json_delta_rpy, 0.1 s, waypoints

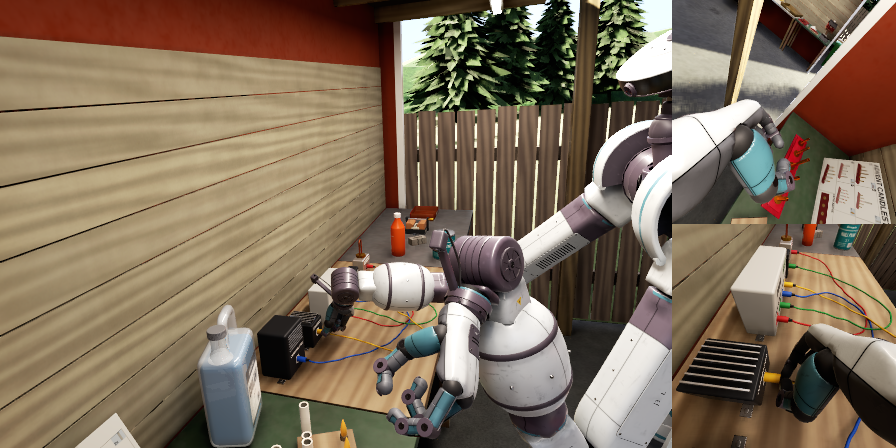R 856 -190 838, 44 16 -88, -18 -95 -26, 0, tips 23 45 134, 28 66 135, 9 54 86. L 484 545 1198, 78 31 -54, 54 -77 34, 10, tips 24 -37 133, 26 -80 135, 9 -54 92. Base. Camera 354 1034 1599, 33 -90 -28, -94 -32 -7

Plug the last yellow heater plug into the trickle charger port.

{"right": {"position": {"x": 3.8, "y": 1.3, "z": 0.0}, "rotation": {"roll": -0.1, "pitch": 0.0, "yaw": 0.4}, "grip": 0.04, "thumb": {"thumb_x": 1.2, "thumb_y": -9.9, "thumb_z": 1.1}, "index": {"index_x": -1.7, "index_y": 15.1, "index_z": 1.1}, "middle": {"middle_x": 0.0, "middle_y": 0.0, "middle_z": 3.3}}, "left": {"position": {"x": 1.8, "y": -0.6, "z": -0.5}, "rotation": {"roll": 0.0, "pitch": -0.4, "yaw": 0.0}, "thumb": {"thumb_x": 0.1, "thumb_y": 0.3, "thumb_z": 0.3}, "index": {"index_x": -0.4, "index_y": 0.0, "index_z": -0.1}, "middle": {"middle_x": 0.0, "middle_y": 0.0, "middle_z": -0.5}}, "base": {"forward": -0.6, "left": 0.1, "turn_left": 0.0}}
